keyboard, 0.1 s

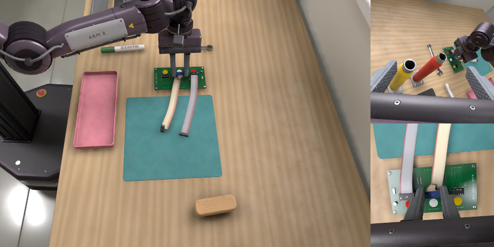R 7 661 536, 3 96 -27, -100 1 -7, 24. L -88 426 860, 61 56 -56, -40 -39 -83, 110. Camera 693, 3 87 48, 100 -3 0

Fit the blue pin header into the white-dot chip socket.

R> f1 x24
